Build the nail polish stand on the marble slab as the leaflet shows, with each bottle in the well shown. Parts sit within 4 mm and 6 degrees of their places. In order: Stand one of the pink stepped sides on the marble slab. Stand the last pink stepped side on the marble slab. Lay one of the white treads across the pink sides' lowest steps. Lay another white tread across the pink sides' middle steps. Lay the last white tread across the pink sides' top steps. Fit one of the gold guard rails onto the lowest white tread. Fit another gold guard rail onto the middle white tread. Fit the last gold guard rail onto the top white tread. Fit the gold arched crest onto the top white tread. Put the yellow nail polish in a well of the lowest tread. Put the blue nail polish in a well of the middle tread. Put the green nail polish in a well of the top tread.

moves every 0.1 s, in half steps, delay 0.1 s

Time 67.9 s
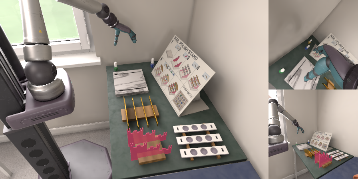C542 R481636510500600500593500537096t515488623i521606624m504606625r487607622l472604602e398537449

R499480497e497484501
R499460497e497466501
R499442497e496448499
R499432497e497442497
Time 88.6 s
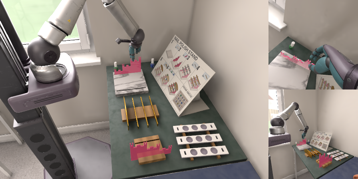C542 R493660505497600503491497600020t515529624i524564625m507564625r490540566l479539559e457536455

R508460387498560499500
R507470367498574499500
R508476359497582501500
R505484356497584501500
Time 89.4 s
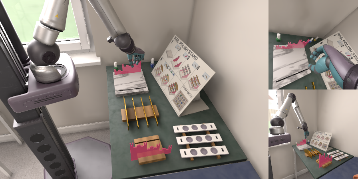C542 R496650465499600503564498577020t515529624i524564625m506564625r490540566l479539559e445518438

R507494357497584501500e473488502
R507496357497584501500e480494507
R507496357497584501500e487498510
R508496355498584499500e493502512
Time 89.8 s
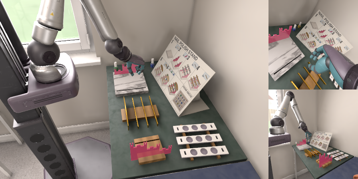C542 R497650443500600502592499540020t515529624i524564625m506564625r490540566l479539559e442517438

R508498355498584499500e500506515
R509500357498584499500e511512517
R509500357497586501500e519516518
R509502355497586501500e528520517
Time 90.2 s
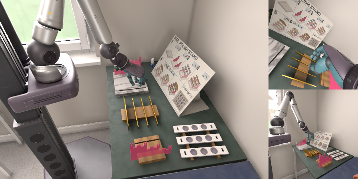C542 R499649420501600502600500495020t515529624i524564625m506564625r490540566l479539559e443518439

R509502355499586502500e535524516
R509504355500584500500e544530513
R509506355498584499500e551536512
R509508355497584501500e560540506
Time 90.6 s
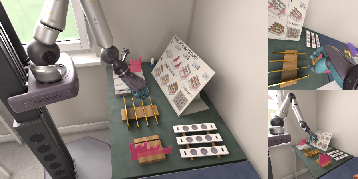C542 R500650398500600501587501451020t515529624i524564625m506564625r490540566l479539559e449522440

R509510357497584501500
R511512358499584502500
R509514357498584499500
R508520359498582499500
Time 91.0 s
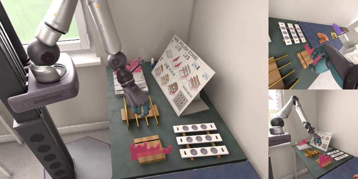C542 R502651378500600501561501421020t515529624i524564625m506564625r490540566l479539559e457527440

R506524365497578501500
R505530388499556502500
R503532415
R501526449500512500500
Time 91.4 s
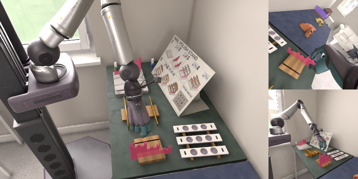C542 R503655357499600500523500403020t515529624i524564625m506564625r490540566l479539559e470537436

R498516471
hold
R500502496
hold
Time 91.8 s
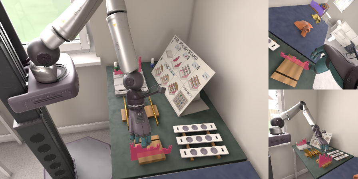C542 R504658351499600500518501402020t515529624i524564625m506564625r490540566l479539559e475540431

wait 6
R497500501
hold
hold
R497518501
R497538503499502497500
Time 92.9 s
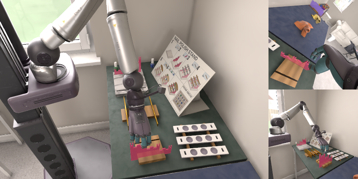C542 R504659351499600500518500402020t515529624i524564625m506564625r490540566l479539559e475541431

R497554503
R497558501
R498550499
R498540499
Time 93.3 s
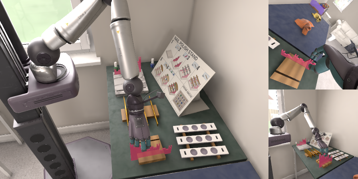C542 R503666351500600500517500401020t515529624i524564625m506564625r490540566l479539559e479546432

R498524499
hold
hold
Rt500505500i500495500m500496500
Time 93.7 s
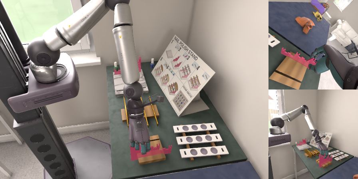C542 R503671351500600500517500401020t515529624i524564625m506564625r490540566l479539559e482550431

hold
Rt500505500i500495500m500495500
Rt500504500i500495500m500495500
Rt500504500i500495500m500495500
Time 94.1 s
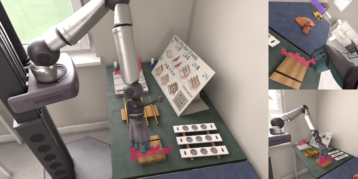C542 R503671351500600500517500401008t515535624i524558625m507559625r490540566l479539559e482550431

Rt500504500i500495500m500495500
Rt500504500i500494500m500495500
Rt499500500i499499500m500495500
Rt500505498i499498499m500499499
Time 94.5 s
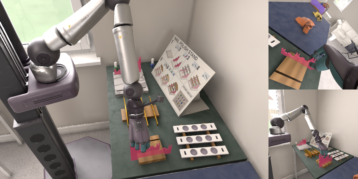C542 R503671351500600500517500401002t515537625i525554626m507554626r490540566l479539559e482550431

Rt501511496i498496498m499498498r500500498l500500498
Rt502517494i499494497m499496497r500500497
Rt502515495i498493497m499494497r500500497l501500497
Ri498492497r500500497
